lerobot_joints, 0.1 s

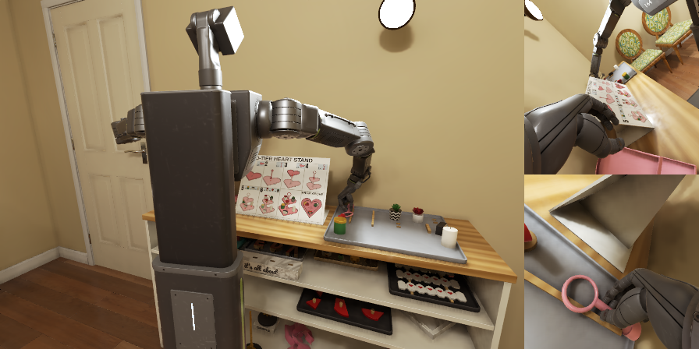R joints 73 52 -114 47 137 -50 -96, 529 -454 23, -1 -27 -96, 35 90 -26, 7, tips 12 27 105, 20 46 106, 5 47 106, -8 33 50, -18 33 45. L joints 75 57 -72 90 124 -75 -69, 502 201 272, 0 -17 -99, 10 98 -17, 20, tips 13 -23 104, 20 -55 105, 6 -55 105, -8 -33 55, -18 -33 50. Torso joints 769. Base. Camera -692 -288 463, 96 19 -22, 19 -98 -2
{"right_j1.pos": 72.7, "right_j2.pos": 51.7, "right_j3.pos": -113.6, "right_j4.pos": 47.0, "right_j5.pos": 136.5, "right_j6.pos": -49.7, "right_j7.pos": -95.9, "right_grip.pos": 9, "right_thumb_x.pos": 11.6, "right_thumb_y.pos": 26.7, "right_thumb_z.pos": 105.3, "right_index_x.pos": 19.8, "right_index_y.pos": 46.0, "right_index_z.pos": 105.6, "right_middle_x.pos": 4.9, "right_middle_y.pos": 47.2, "right_middle_z.pos": 105.7, "right_ring_x.pos": -8.4, "right_ring_y.pos": 33.5, "right_ring_z.pos": 50.0, "right_little_x.pos": -17.6, "right_little_y.pos": 33.0, "right_little_z.pos": 44.9, "left_j1.pos": 74.9, "left_j2.pos": 56.5, "left_j3.pos": -71.7, "left_j4.pos": 89.6, "left_j5.pos": 123.8, "left_j6.pos": -74.7, "left_j7.pos": -68.5, "left_grip.pos": 25, "left_thumb_x.pos": 12.6, "left_thumb_y.pos": -23.0, "left_thumb_z.pos": 104.4, "left_index_x.pos": 19.9, "left_index_y.pos": -55.4, "left_index_z.pos": 105.2, "left_middle_x.pos": 5.5, "left_middle_y.pos": -55.4, "left_middle_z.pos": 104.7, "left_ring_x.pos": -8.0, "left_ring_y.pos": -33.4, "left_ring_z.pos": 55.2, "left_little_x.pos": -18.1, "left_little_y.pos": -32.7, "left_little_z.pos": 50.0, "t1.pos": 769.3, "forward.pos": 0.0, "left.pos": 0.0, "turn_left.pos": 0.0}

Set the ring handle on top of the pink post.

{"right_j1.pos": 72.5, "right_j2.pos": 51.5, "right_j3.pos": -113.5, "right_j4.pos": 47.3, "right_j5.pos": 136.6, "right_j6.pos": -49.4, "right_j7.pos": -95.6, "right_grip.pos": 0, "right_thumb_x.pos": 13.8, "right_thumb_y.pos": 44.0, "right_thumb_z.pos": 99.4, "right_index_x.pos": 18.6, "right_index_y.pos": 40.8, "right_index_z.pos": 103.4, "right_middle_x.pos": 4.9, "right_middle_y.pos": 41.1, "right_middle_z.pos": 102.4, "right_ring_x.pos": -7.9, "right_ring_y.pos": 33.6, "right_ring_z.pos": 49.0, "right_little_x.pos": -17.4, "right_little_y.pos": 32.9, "right_little_z.pos": 43.8, "left_j1.pos": 74.9, "left_j2.pos": 56.4, "left_j3.pos": -71.8, "left_j4.pos": 89.4, "left_j5.pos": 123.8, "left_j6.pos": -74.8, "left_j7.pos": -68.5, "left_grip.pos": 25, "left_thumb_x.pos": 12.6, "left_thumb_y.pos": -22.5, "left_thumb_z.pos": 103.9, "left_index_x.pos": 19.7, "left_index_y.pos": -56.0, "left_index_z.pos": 105.2, "left_middle_x.pos": 5.5, "left_middle_y.pos": -55.4, "left_middle_z.pos": 104.7, "left_ring_x.pos": -8.1, "left_ring_y.pos": -33.5, "left_ring_z.pos": 55.2, "left_little_x.pos": -17.7, "left_little_y.pos": -32.6, "left_little_z.pos": 49.7, "t1.pos": 769.0, "forward.pos": 0.0, "left.pos": 0.0, "turn_left.pos": 0.0}
